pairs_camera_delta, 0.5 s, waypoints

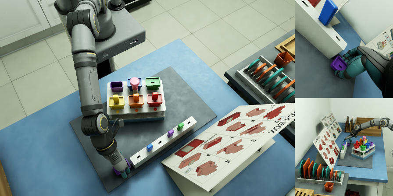R -90 243 734, -2 50 87, 55 73 -41, 33, tips 13 16 104, 18 62 105, 3 62 105. Base. Camera 785, 2 -50 -87

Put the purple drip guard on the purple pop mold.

position x=+0 y=-75 z=-84 rotation rx=-1.7 ry=+5.6 rz=+5.3 grip=-14 thumb thumb_x=+1 thumb_y=+15 thumb_z=-3 index index_x=+0 index_y=-10 index_z=-2 middle middle_x=+0 middle_y=-5 middle_z=-1 | base forward=+0 left=+0 turn_left=+0.0
